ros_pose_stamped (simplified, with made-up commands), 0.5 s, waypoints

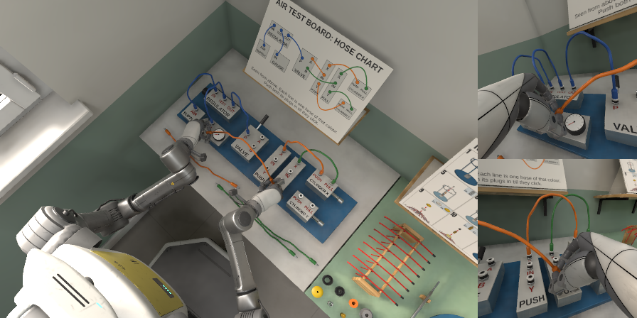R 590 -52 805, 53 34 -78, 74 -63 24, 0, tips 19 46 122, 18 68 123, 7 48 68, -11 47 60. L 595 244 841, 37 -12 -92, -80 -54 -25, 0, tips 18 -43 122, 19 -66 123, 7 -48 68, -11 -46 60. Base. Camera 329 -218 2036, 20 24 -95, 61 -79 -7
right_pose: {position: {x: 0.5900, y: -0.0524, z: 0.8046}, orientation: {x: -0.838, y: -0.432, z: -0.332, w: 0.030}}
right_gripper: {position: 0.0000}
right_thumb: {thumb_x: 0.0188, thumb_y: 0.0455, thumb_z: 0.1222}
right_index: {index_x: 0.0181, index_y: 0.0685, index_z: 0.1229}
right_middle: {middle_x: 0.0072, middle_y: 0.0484, middle_z: 0.0677}
right_ring: {ring_x: -0.0111, ring_y: 0.0469, ring_z: 0.0604}
left_pose: {position: {x: 0.5946, y: 0.2437, z: 0.8405}, orientation: {x: -0.857, y: 0.477, z: -0.193, w: 0.037}}
left_gripper: {position: 0.0000}
left_thumb: {thumb_x: 0.0184, thumb_y: -0.0432, thumb_z: 0.1223}
left_index: {index_x: 0.0186, index_y: -0.0662, index_z: 0.1230}
left_middle: {middle_x: 0.0071, middle_y: -0.0482, middle_z: 0.0678}
left_ring: {ring_x: -0.0107, ring_y: -0.0462, ring_z: 0.0601}
base: {forward: 0.0000, left: 0.0000, turn_left: 0.000}

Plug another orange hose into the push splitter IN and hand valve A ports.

right_pose: {position: {x: 0.6447, y: -0.0312, z: 0.8124}, orientation: {x: -0.839, y: -0.318, z: -0.431, w: 0.093}}
right_thumb: {thumb_x: 0.0208, thumb_y: 0.0514, thumb_z: 0.1197}
right_index: {index_x: 0.0192, index_y: 0.0624, index_z: 0.1205}
right_middle: {middle_x: 0.0072, middle_y: 0.0478, middle_z: 0.0679}
right_ring: {ring_x: -0.0111, ring_y: 0.0466, ring_z: 0.0604}
left_pose: {position: {x: 0.6446, y: 0.1995, z: 0.8421}, orientation: {x: -0.871, y: 0.398, z: -0.284, w: -0.053}}
left_thumb: {thumb_x: 0.0194, thumb_y: -0.0566, thumb_z: 0.1164}
left_index: {index_x: 0.0204, index_y: -0.0538, index_z: 0.1181}
left_middle: {middle_x: 0.0071, middle_y: -0.0475, middle_z: 0.0683}
left_ring: {ring_x: -0.0107, ring_y: -0.0460, ring_z: 0.0604}
base: {forward: -0.0001, left: 0.0000, turn_left: 0.000}
